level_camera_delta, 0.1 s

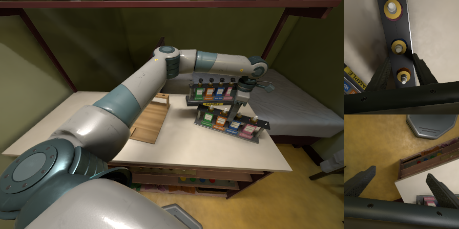R 448 297 77, 0 100 0, -83 0 56, 128. L 318 439 445, 0 100 0, -41 0 -91, 53. Base. Head 34 44. Camera 554, 0 70 72, 100 0 0

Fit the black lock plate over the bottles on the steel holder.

R500500500 L500500500499500499490 B500500500
